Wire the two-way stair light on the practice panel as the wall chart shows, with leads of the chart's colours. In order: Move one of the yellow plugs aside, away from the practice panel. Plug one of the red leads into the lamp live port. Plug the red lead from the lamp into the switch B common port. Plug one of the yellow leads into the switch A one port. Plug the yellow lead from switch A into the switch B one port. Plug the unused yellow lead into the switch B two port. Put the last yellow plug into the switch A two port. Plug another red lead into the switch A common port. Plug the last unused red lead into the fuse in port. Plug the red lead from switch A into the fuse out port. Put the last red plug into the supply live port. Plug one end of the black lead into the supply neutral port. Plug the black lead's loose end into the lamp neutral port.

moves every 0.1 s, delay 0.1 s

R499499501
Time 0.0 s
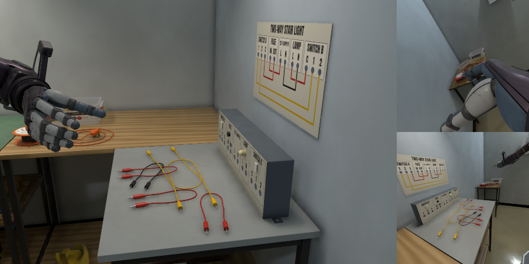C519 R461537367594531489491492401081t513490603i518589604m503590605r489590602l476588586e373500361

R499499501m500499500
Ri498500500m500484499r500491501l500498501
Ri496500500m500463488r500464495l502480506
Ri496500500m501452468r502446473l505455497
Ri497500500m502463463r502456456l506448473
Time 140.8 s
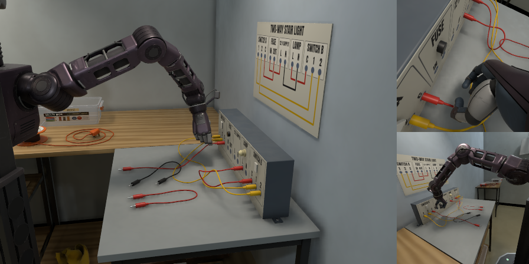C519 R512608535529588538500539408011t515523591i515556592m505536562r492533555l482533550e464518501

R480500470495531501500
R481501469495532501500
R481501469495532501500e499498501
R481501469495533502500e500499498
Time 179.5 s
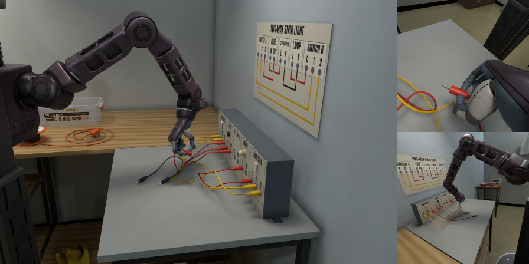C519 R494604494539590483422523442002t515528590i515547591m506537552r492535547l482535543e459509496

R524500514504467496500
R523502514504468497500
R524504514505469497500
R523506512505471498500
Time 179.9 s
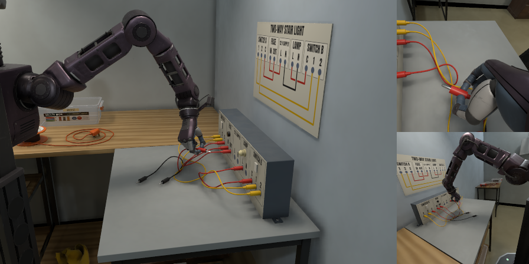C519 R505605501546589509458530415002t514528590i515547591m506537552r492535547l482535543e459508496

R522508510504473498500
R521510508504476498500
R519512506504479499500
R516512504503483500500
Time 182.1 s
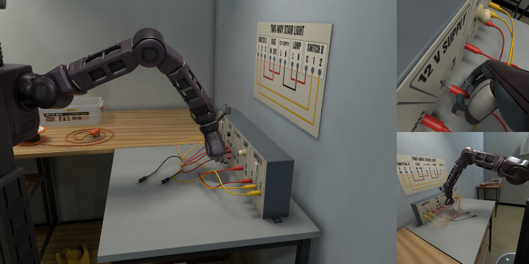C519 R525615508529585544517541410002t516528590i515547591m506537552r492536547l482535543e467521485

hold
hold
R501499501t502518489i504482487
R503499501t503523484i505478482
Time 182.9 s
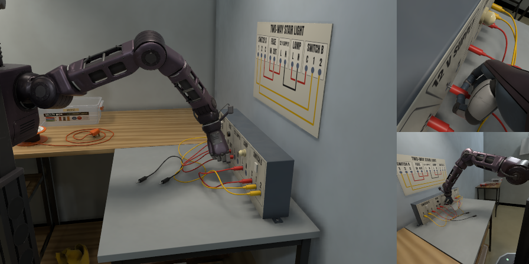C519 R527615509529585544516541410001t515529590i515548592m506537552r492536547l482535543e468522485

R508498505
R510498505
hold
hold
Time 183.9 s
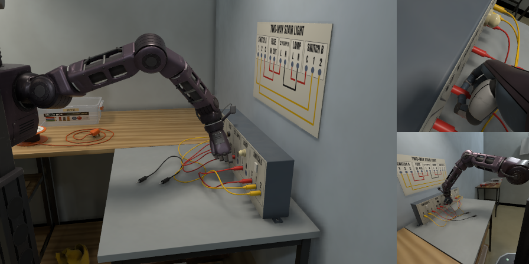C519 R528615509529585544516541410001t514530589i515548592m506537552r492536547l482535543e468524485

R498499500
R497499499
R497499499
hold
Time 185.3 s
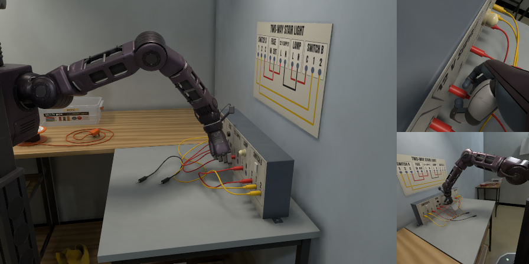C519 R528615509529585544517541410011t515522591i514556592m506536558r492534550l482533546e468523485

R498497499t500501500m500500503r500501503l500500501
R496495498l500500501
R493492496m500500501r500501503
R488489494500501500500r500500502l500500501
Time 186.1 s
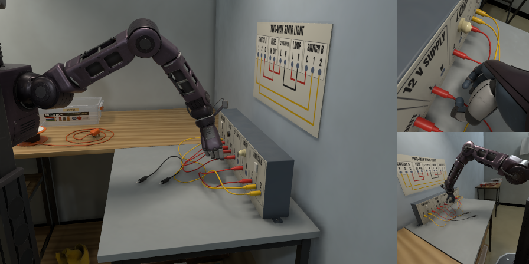C519 R520609505532586540510539409009t514524591i514555592m505536562r492534556l482533550e464514486

R476497498496524500500
R476499500495528501500t500498500
R478501501494531502500
R479502501494532502500
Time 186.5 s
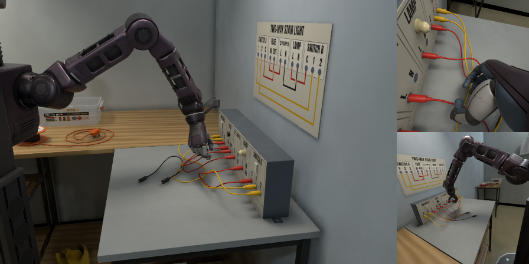C519 R511608503543588522477534409013t514522590i514557592m505536562r492534556l482533550e461510494

R479502501495532502500
R479501502496532503500
R480501502496532504500
R480502501496532505500
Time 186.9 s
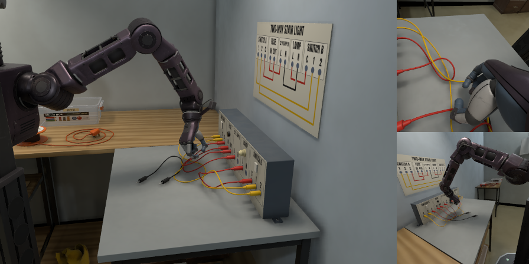C519 R503609503544590495437526427013t514522590i514557592m505536562r492534556l482533550e462513500

R480503500496533505500
R480502500497533505500
R480502501498532505500
R480502501499532505500
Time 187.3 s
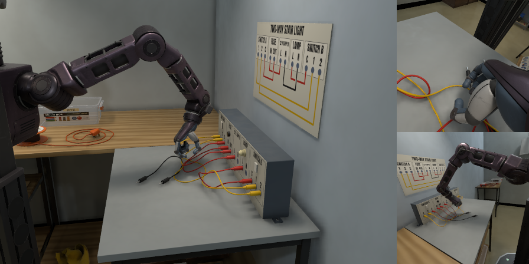C519 R494610502529591472409518463013t514522590i514557592m505536562r492534556l482533550e464518500

R481502500499532506500
R482502499499532506500
R483503499500532506500
R485506500501531505500e505509486
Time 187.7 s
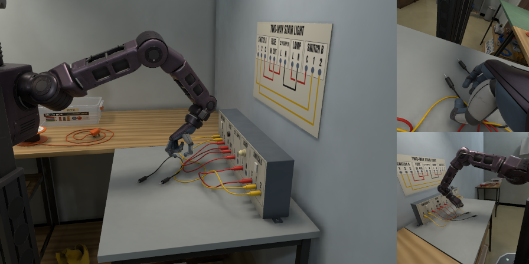C519 R486611502506592462401510508013t514522590i514557592m505536562r492534556l482533550e467522496

R488508500502530505500e505510486
R491508500502526505500
R494508500502521504500
R497507499501515502500
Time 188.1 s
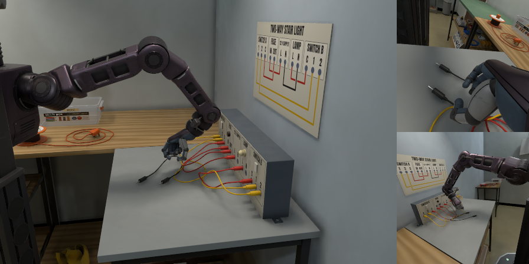C519 R481614502485593466411502546013t514522590i514557592m505536562r492534556l482533550e469526491

R498506499501510501500
R499503500501505501500
hold
hold
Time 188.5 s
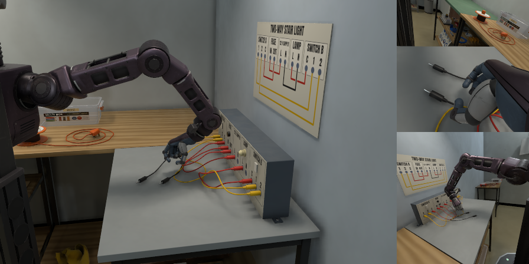C519 R481616502479593469418500557013t514522590i514557592m505536562r492534556l482533550e470528488

hold
R497502498
R495505496
R493511492
R491516489
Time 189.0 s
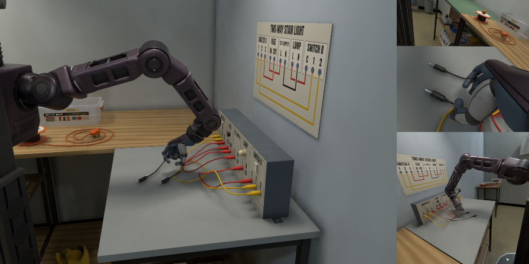C519 R480617501479593470418500557013t514522590i514557592m505536562r492534556l482533550e470528487

R490520488
R490520489499500500500
R493517491
R496513495t500505500i500495500
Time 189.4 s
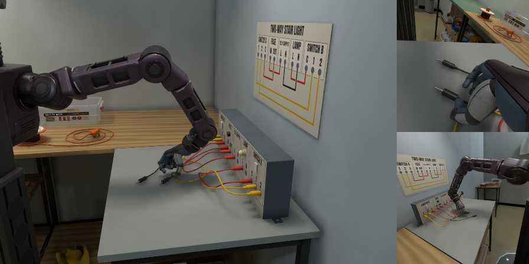C519 R477625497478593469418500557013t514522590i514557592m505536562r492534556l482533550e471532485

R497508498
R498504499i500495500
Ri501495500
Rt500501500i501495500
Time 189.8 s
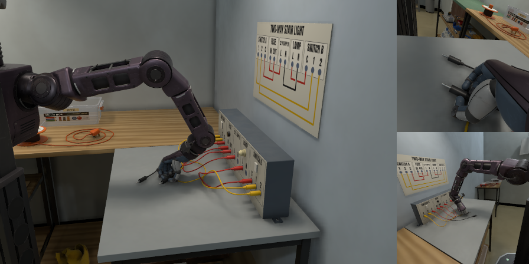C519 R476629495478592469418500557006t514526591i515553592m505536562r492534556l482533550e472535484

Rt500501500i501495500
R499500501t500498500i500499500
Rt501505497i501494496m500500499r500500499l500500499
Rt501512493i502489492m500500497r500500497l500500498
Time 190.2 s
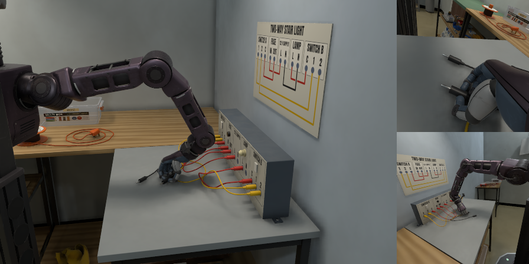C519 R476629495478592469418500557004t514526591i516549592m505536562r492534556l482533550e472535484

R499498500t502517491i503485490
R499495500i503487492m500500497l501500498
R499491500t502517491i502485491m500500497r500500498l501500498
R499487500i503485491r500500498
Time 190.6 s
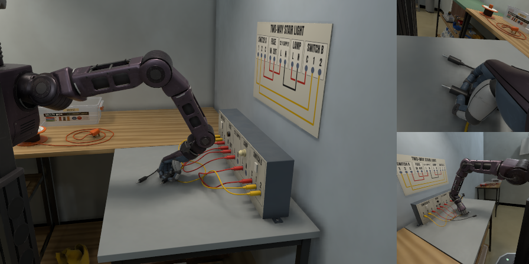C519 R476628495478593469418500557002t515528590i515548591m505536559r492534553l483533548e471533485

R499485500m500500497r500500498l500500498
R499484500r500500498l500500498
R499485500
R499487501i503484490m500500498r500500498l500500498
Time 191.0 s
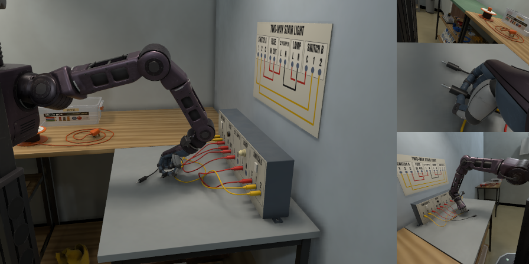C519 R476623495479593469418500557002t515528590i516548591m505536556r492534551l483533546e470529485

hold
R499497500
Rm500501499r499501499l500501499
hold
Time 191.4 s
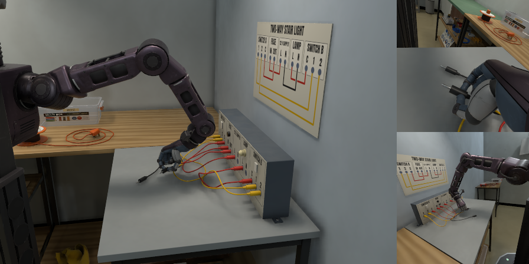C519 R476620495478592469418500557001t515528590i516547592m505536554r492534549l482533544e469527486

hold
R499497501
R500493501m500501499r500501499l500501499
R501489500500497499500
R502486500500493499500
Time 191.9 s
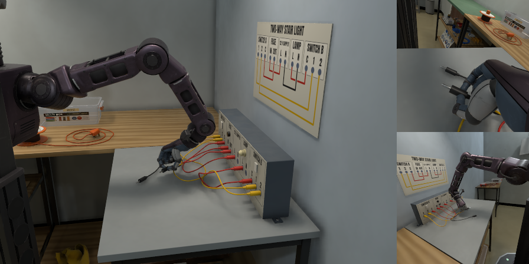C519 R476619495478592469418500557002t515528590i516547592m505538553r491535548l482535543e469526486

R505484501500488499500
R509482501499483498500
R513484501499477498500
R516486501499472498500
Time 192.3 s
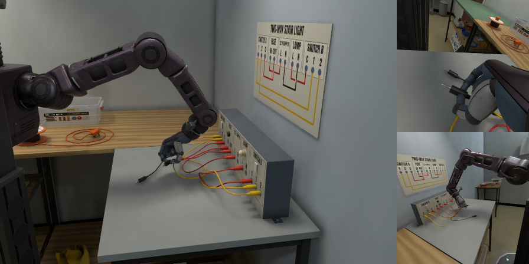C519 R478612495485593466410502543002t515528590i516547592m505538552r492535547l482535543e467522488

R517489500499469497500e497497517
R518491500500468497500e496496517
R518493501500467497500e496496517
R518494501500467497500e494494521
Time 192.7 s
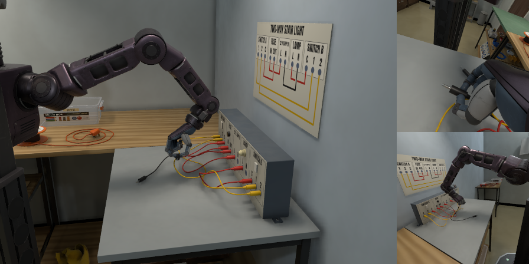C519 R488607495507593463400506496002t515528590i516547592m505538552r492535547l482535543e466520496

R518495500501468497500e492492519
R518495500501467497500
R518496499502467497500
R519496499502467497500
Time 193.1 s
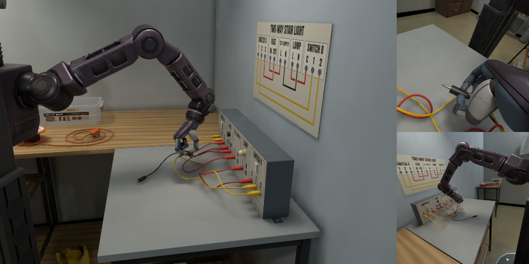C519 R495606496524593471410509457002t515528590i516547592m505538552r492535547l482535543e463517501

R519498499502468497500
R519499500502468498500
R519500499503467498500
R519501499503468499500
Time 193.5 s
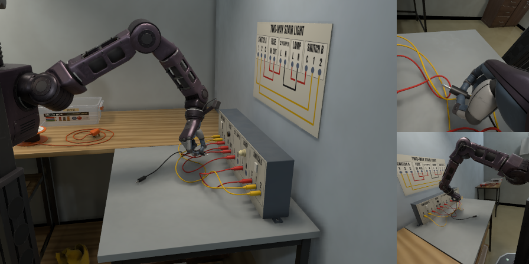C519 R504605496537592488440514421002t515528590i516547592m505538552r492535547l482535543e461513502

R518503499502470499500
R519505500502472499500
R518508500502476499500
R517510501502479499500
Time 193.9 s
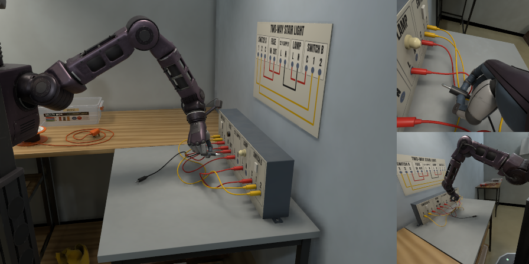C519 R513607497538592511484518403002t515528590i516547592m505538552r492535547l482535543e461512498

R516512501502483500500
R515512501501486500500
R512511501501489500500
R508508502501492499500
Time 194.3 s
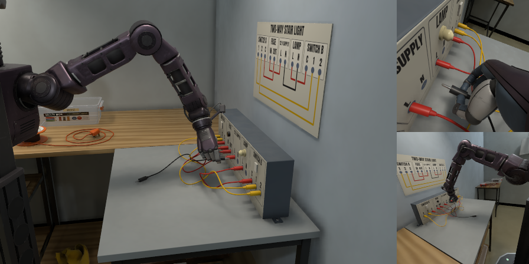C519 R519612498534592521505520402002t515528590i516547592m505538552r492535547l482535543e463515496

R505505501501495499500
R503503501
R501502500500499500500
hold
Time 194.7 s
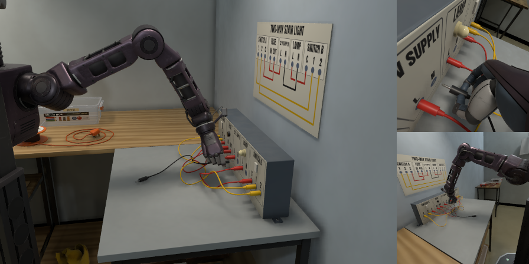C519 R522614498533591524514521403002t515528590i516547592m505538552r492535547l482535543e465517496

hold
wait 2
R500499501
R502499501
R504499501
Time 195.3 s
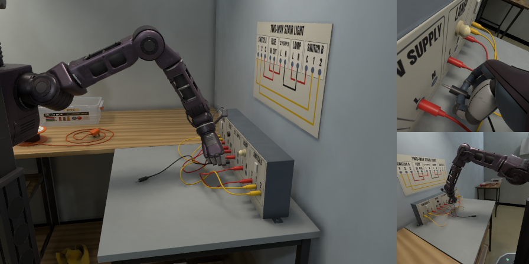C519 R523615498533591524514521403002t515528590i516547592m505538552r492535547l482535543e465518496

R506499501500499500500
R507499501
R506499501
R504499501
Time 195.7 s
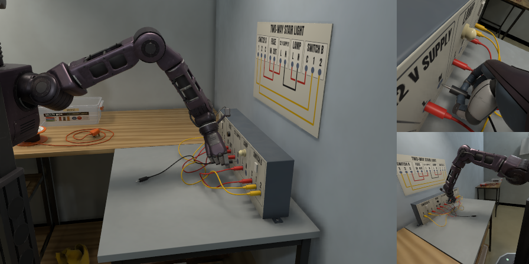C519 R525615499533591525515521403002t515528590i516547592m505538552r492535547l482535543e466519494

R502499501500500500500
R501499501
hold
hold
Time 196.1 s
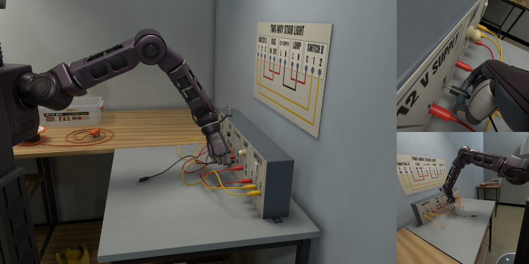C519 R527614499532591525515521403002t514528590i515547592m505538552r492535547l482535543e466520494

hold
R502500501t503519488i504482486r500501500
R503500501t505524483i506478481
R505500502
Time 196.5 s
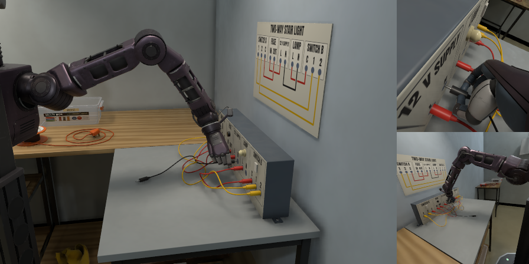C519 R527615499532591525514521403002t514528590i515547592m505538552r492536547l482535543e466521494

R507499503t505526482i506476479
R509499503
R508499504
R509499505
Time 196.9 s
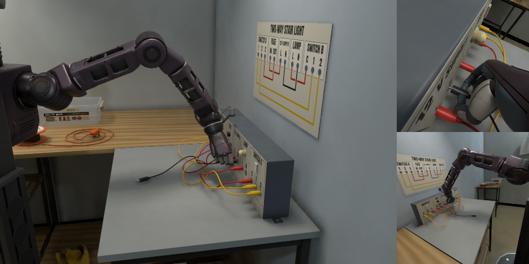C519 R529615500532592524514521403002t513529590i515548592m505538552r492536547l482535543e467522493

R510499505
R509499505
hold
hold
